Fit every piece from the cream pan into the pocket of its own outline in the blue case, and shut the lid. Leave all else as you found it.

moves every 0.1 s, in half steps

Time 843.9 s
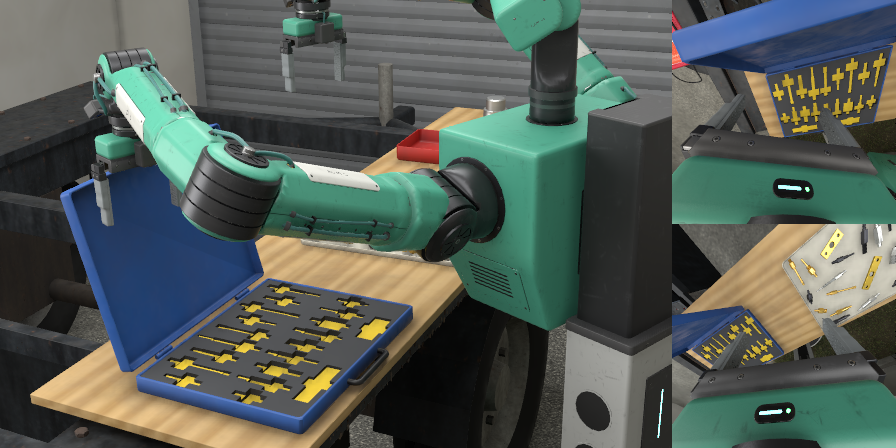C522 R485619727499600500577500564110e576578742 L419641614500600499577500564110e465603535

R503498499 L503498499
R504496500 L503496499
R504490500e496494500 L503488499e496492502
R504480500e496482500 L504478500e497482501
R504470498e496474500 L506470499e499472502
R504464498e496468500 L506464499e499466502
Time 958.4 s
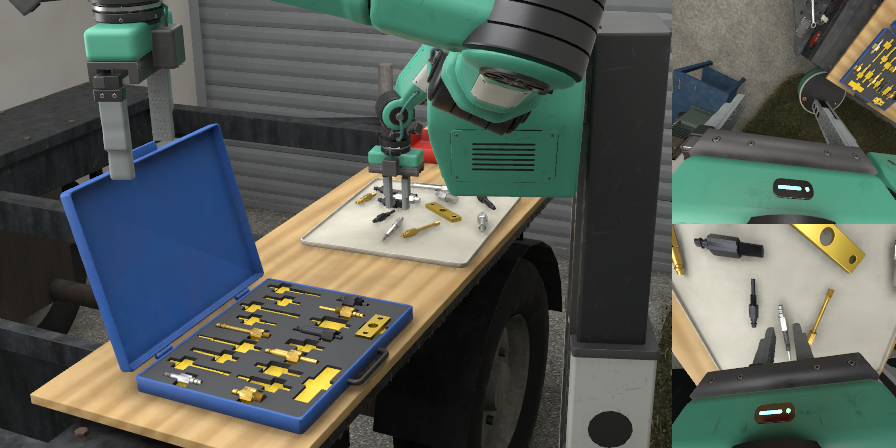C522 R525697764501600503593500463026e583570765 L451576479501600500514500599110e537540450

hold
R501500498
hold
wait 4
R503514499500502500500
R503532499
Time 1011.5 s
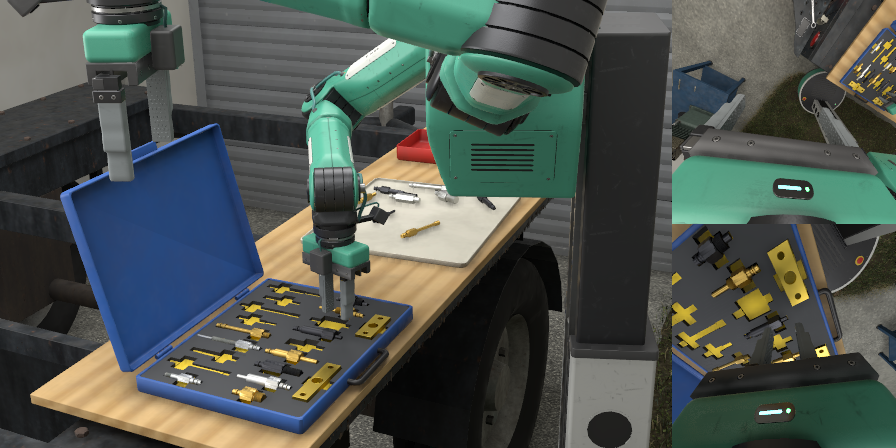C522 R493692630499600499571500429033e494629720 L450576479501600500514500599110e537540450

R525498602501520498500
R525498602501520498500e567462588
R525500604500522500500e574454588
R526500603500522500500
R526500603500520500500
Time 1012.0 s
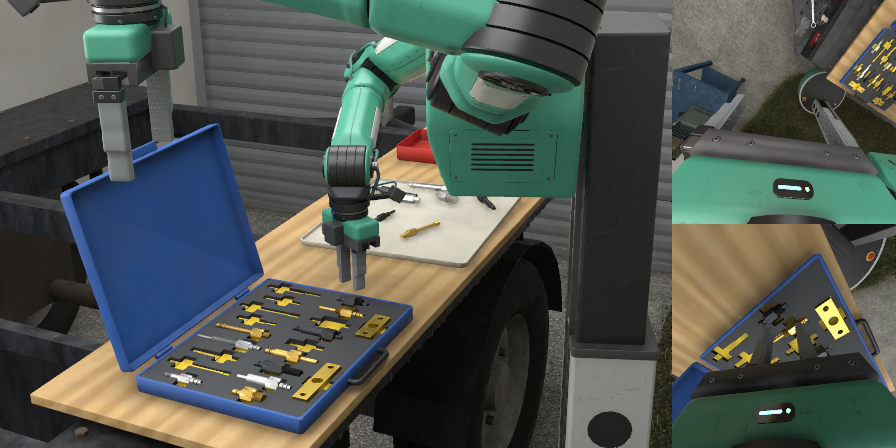C522 R499692658499600499555500416033e515618745 L450576479501600500514500599110e537540450

R526500603500520500500
R526500603501522498500
R525500602501522498500
R524500603502522501500
R525500602502522501500e588430538
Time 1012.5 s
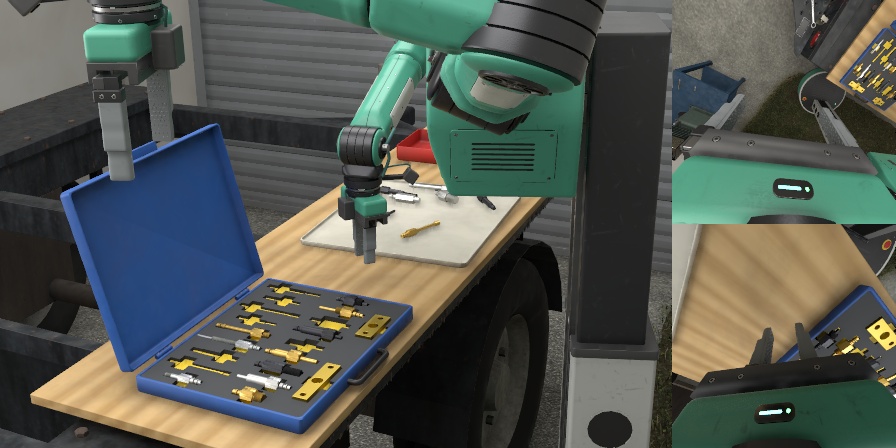C522 R506692687499600500536500407033e542602762 L451576479501600500514500599110e537540450

R525498602500520500500e582428527
R525498604500520500500
R528500601500520500500
R526500603500522500500
R524500603500522500500
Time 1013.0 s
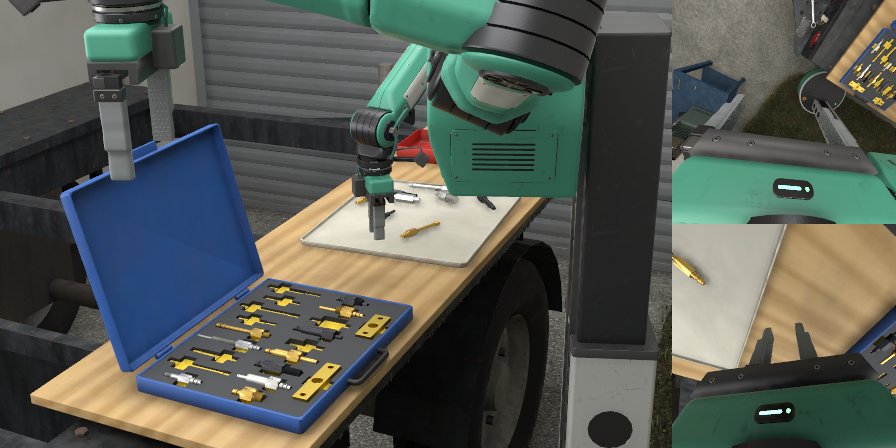C522 R512692716499600500516500401033e565583767 L451576479501600500514500599110e537540450

R523500601500522500500
R525500602501522498500
R526498603501522498500
R526498600502520501500
R526500603502520501500
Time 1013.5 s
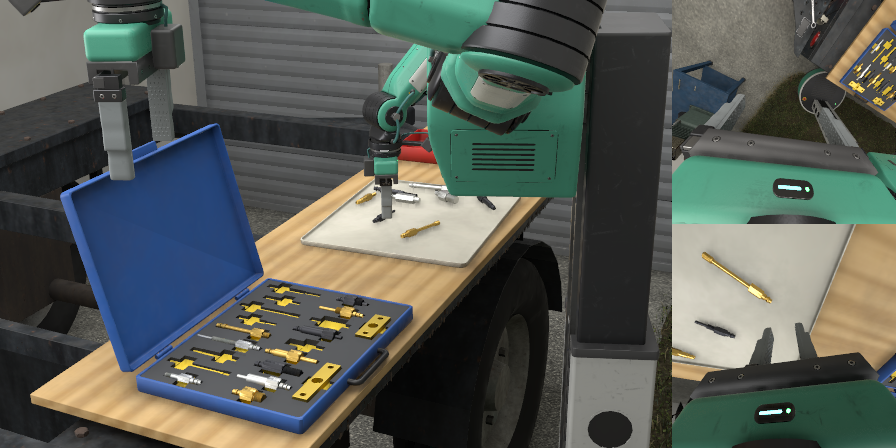C522 R519692744500600500496500400033e579571766 L451576479501600500514500599110e537540450

R525500602500522500500
R525498602500522500500e523486494
R526498603501522498500e520494494
R524500599500520500500
R526500600500520500500
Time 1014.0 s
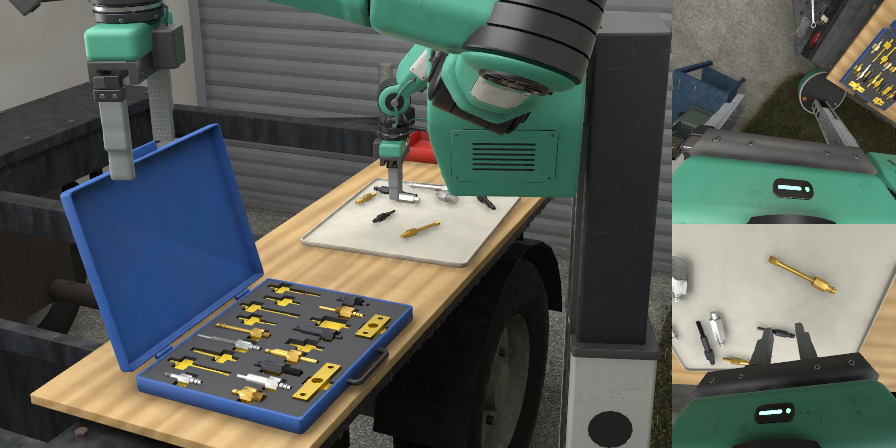C522 R524692770500600499477499403033e585567764 L451576479501600500514500599110e537540450

R526498600502520501500
R524498596503520499500
R521500585501518498500
R519502577500516500500
R516508560502512501500
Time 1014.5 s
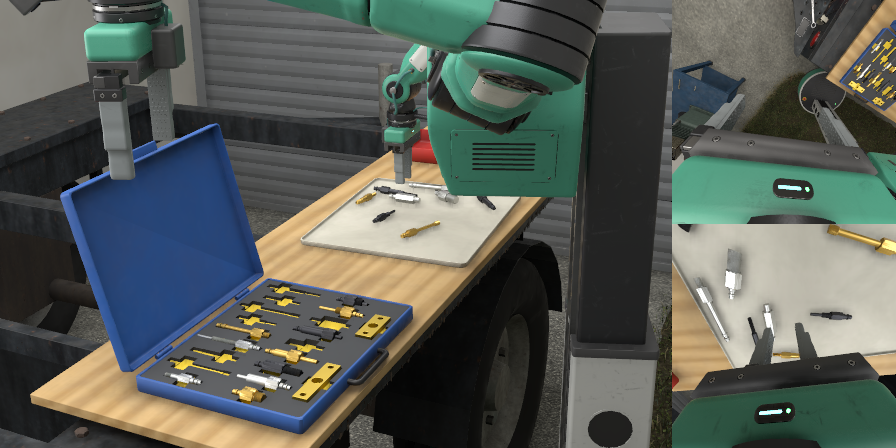C522 R531692797500600500459499409033e583568764 L451575479501600500514500599110e537540450

R514512545502510501500
R509516527500508500500
R506516513501506498500
R502510504
hold
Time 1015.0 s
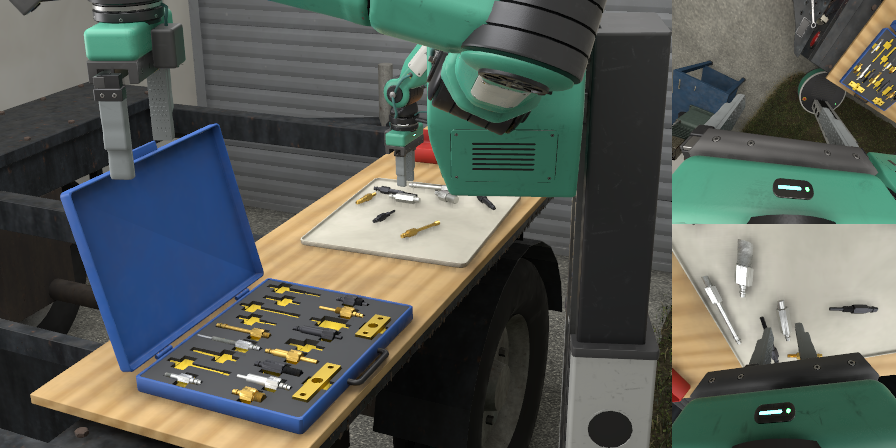C522 R532696802500600500454500411033e580571765 L451575479501600500514500599110e537540450

hold
hold
R503498499
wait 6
R500498496
hold
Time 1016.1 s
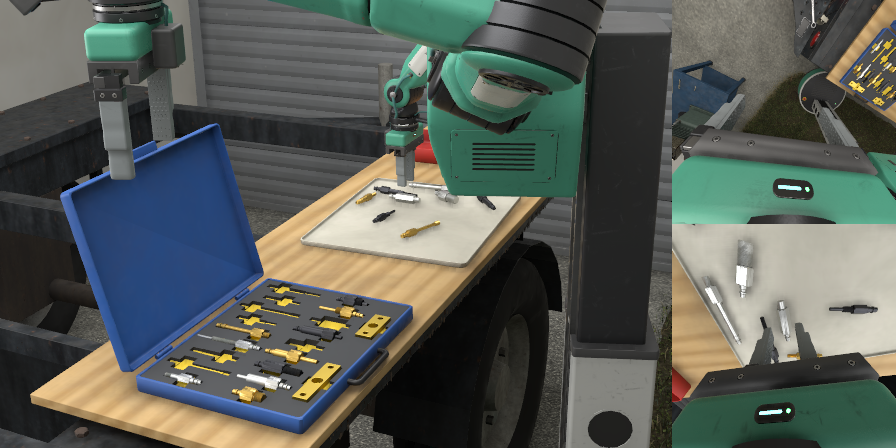C522 R532696802500600500454500411033e580571765 L451575479501600500514500599110e537540450

hold
hold
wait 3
R503516499
R503532499501500503500
R500536500
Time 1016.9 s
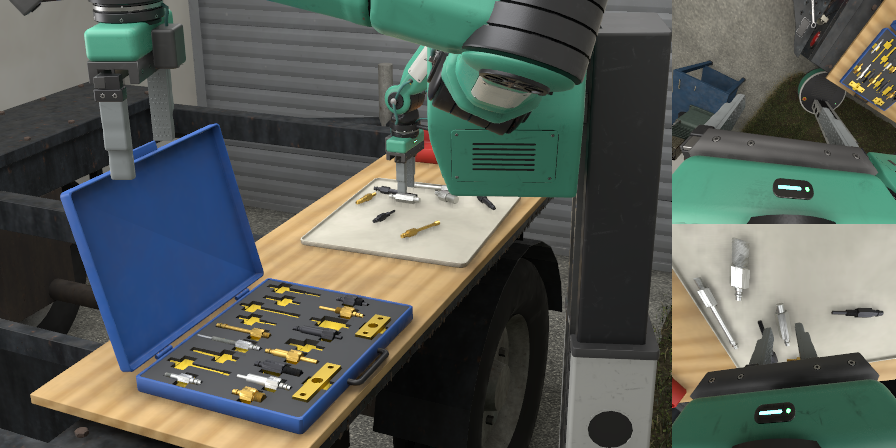C522 R532701802499600500454500411033e578573766 L451575479501600500514500599110e537540450

R500532500
R503526499
R504516498
R501506498
hold
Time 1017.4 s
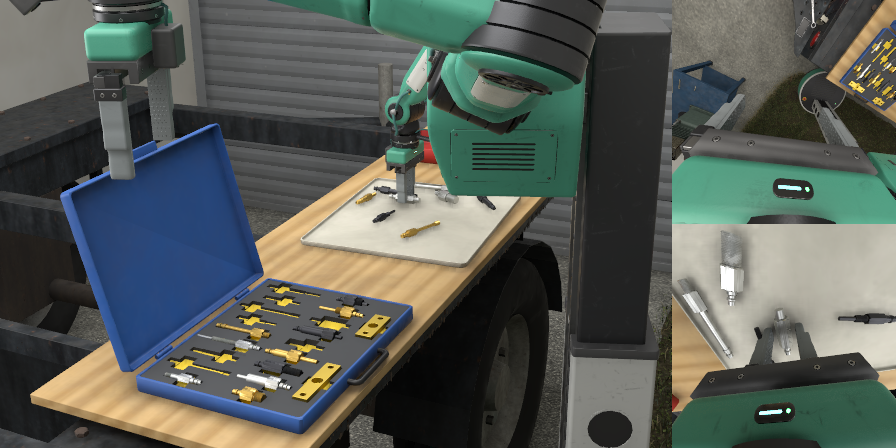C522 R532706802499600500454500411033e574576766 L451575479501600500514500599110e537540450

hold
R503498499500500500467
hold
hold
hold
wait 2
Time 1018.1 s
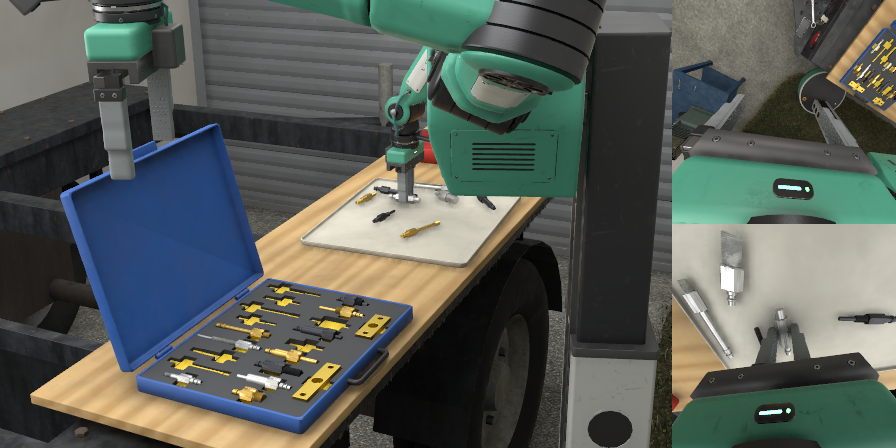C522 R532706802499600500454500411021e574576766 L451575479501600500514500599110e537540450

R501484498
R501466498
R498450492
R495442478
R488450449e539474492
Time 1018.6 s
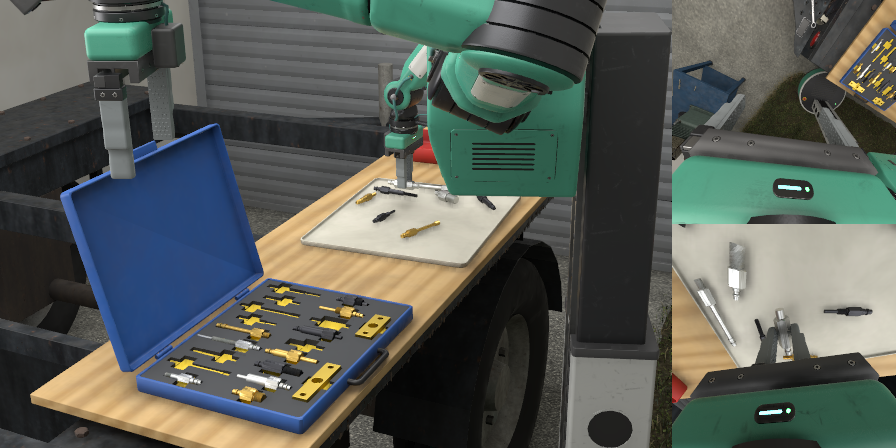C522 R531697800499600500454500411021e580570765 L451575479501600500514500599110e537540450

R482466421
R476482404
R475494398
R474498397
R475500396
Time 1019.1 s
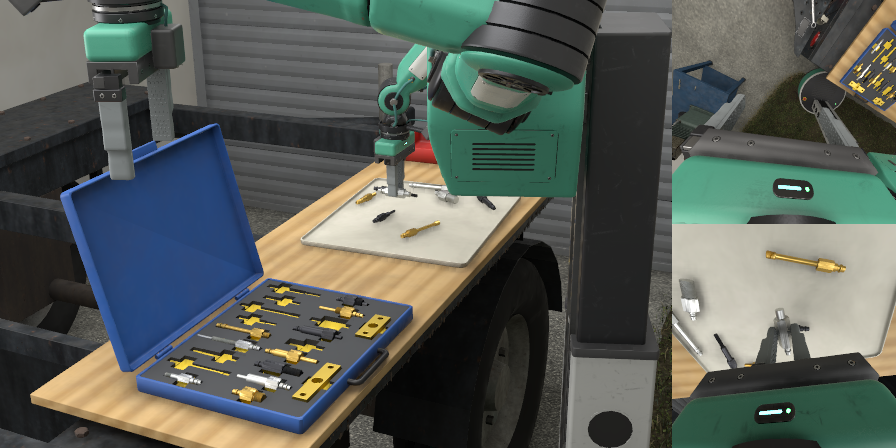C522 R524693772499600501454500411021e584567764 L450576479501600500514500599110e536540450

R474498397
R475498398
R474498397
R474498397
R475498396
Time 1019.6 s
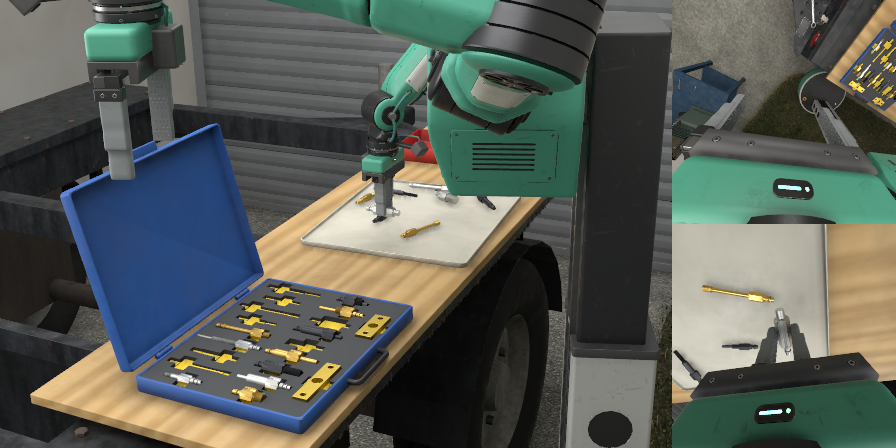C522 R517693747499600500454500411021e579571766 L451575479501600500514500599110e537540450

R475498396
R475498398
R474498397
R474498397498500499500
R474498400e432552499
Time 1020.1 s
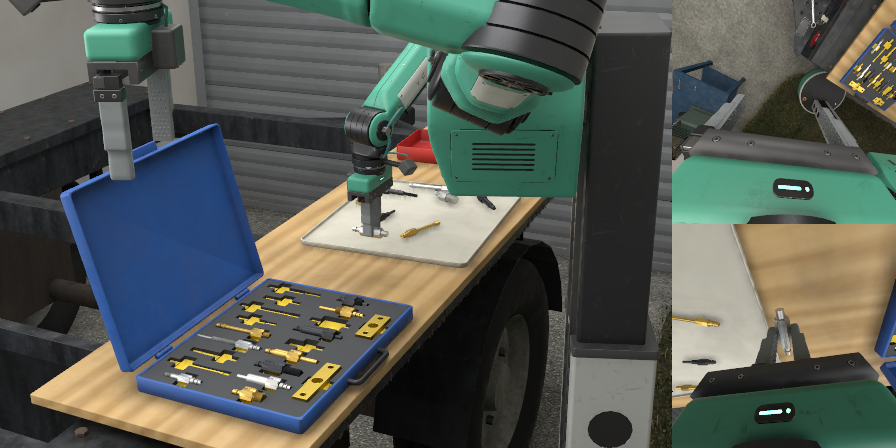C522 R509693718500600500454500411021e566583767 L451576479501600500514500599110e537540450

R474498400e425554494
R474498400e419558488
R478500398e415560483
R475498398
R474498400
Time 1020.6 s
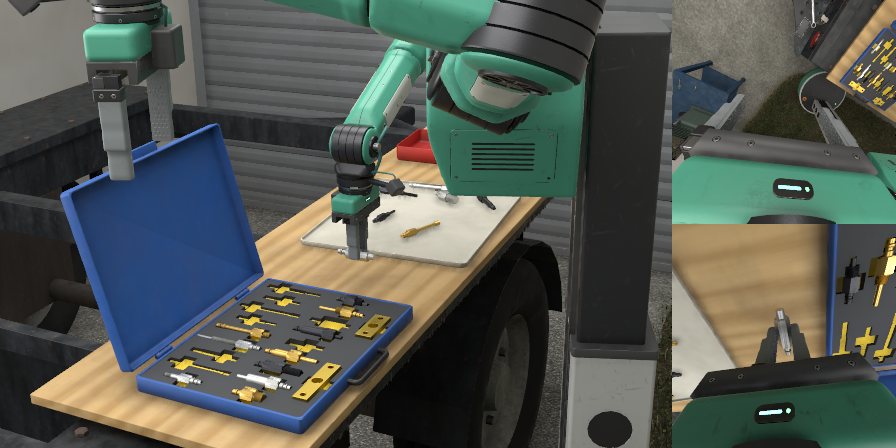C522 R502693690500600500454500411021e544599763 L450576479501600500514500599110e537540450

R474498397
R475498398
R474498400e407558442
R476498401
R477498407
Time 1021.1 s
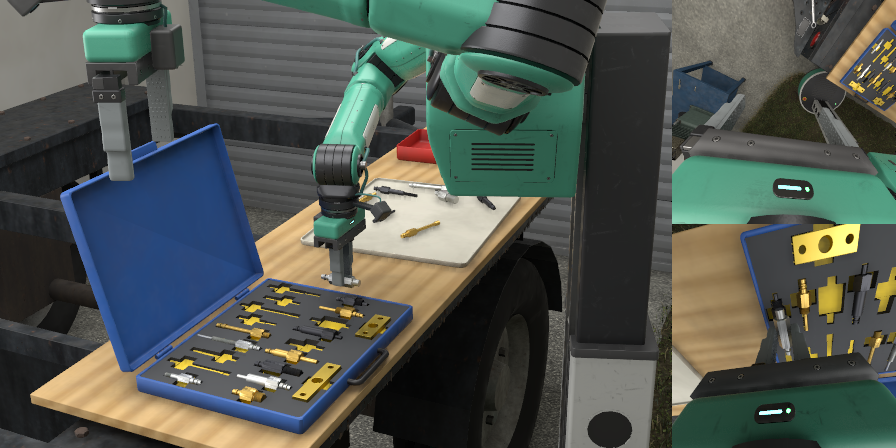C522 R493693659500600500454500411021e519617748 L450576479501600500514500599110e537540450

R480500413
R483502427
R486510441e454528446
R491516459
R496518476
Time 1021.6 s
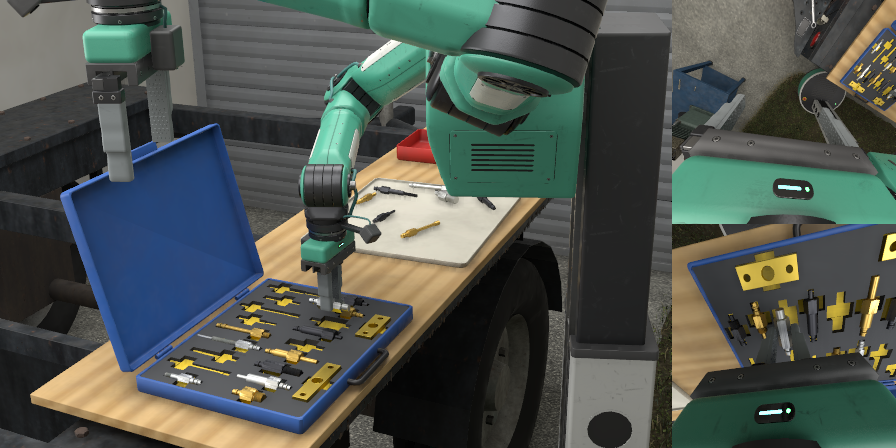C522 R489695642500600500454500411021e505627733 L450576479501600500514500599110e537540450

R499518490
R501510498
hold
hold
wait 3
R502498504
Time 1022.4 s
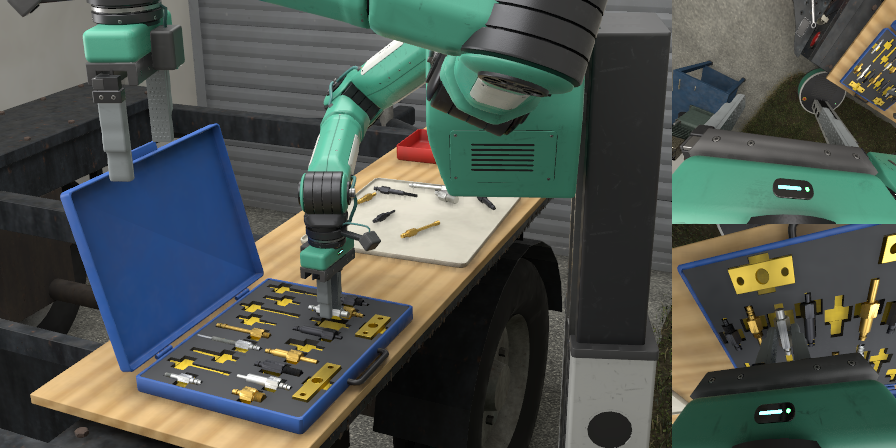C522 R489698641500600500454500411021e505629731 L450576479501600500514500599110e537540450

hold
hold
hold
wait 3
R502508504502500501500
R504516505
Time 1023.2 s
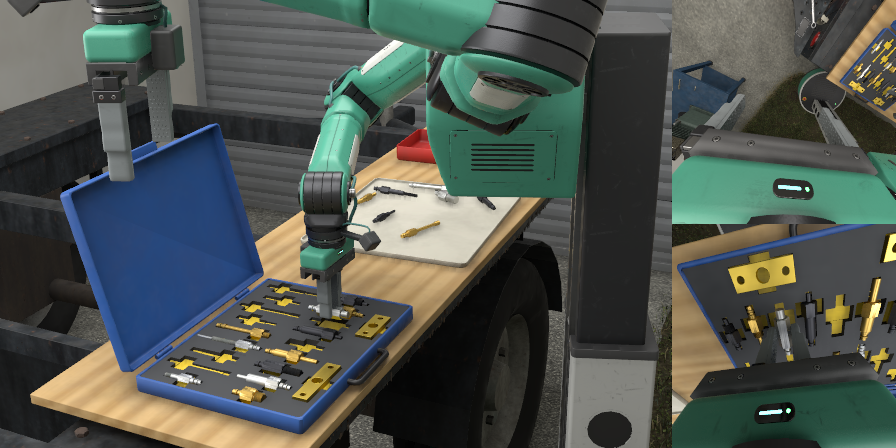C522 R489699641500600500454500411021e505629731 L450576479501600500514500599110e537540450

R505514503
R503508502
R502506501
R502506501
R502506501
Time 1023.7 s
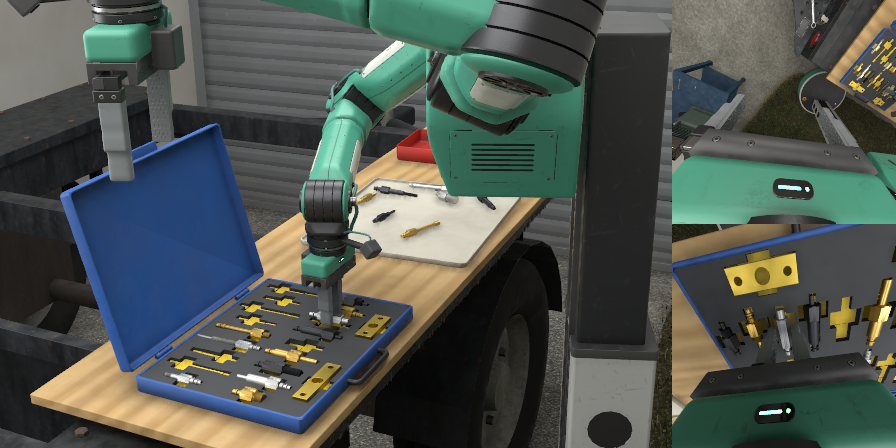C522 R489702641500600500454500411021e506630731 L450576479501600500514500599110e537540450

R502504501
hold
hold
hold
R503500502499500502510
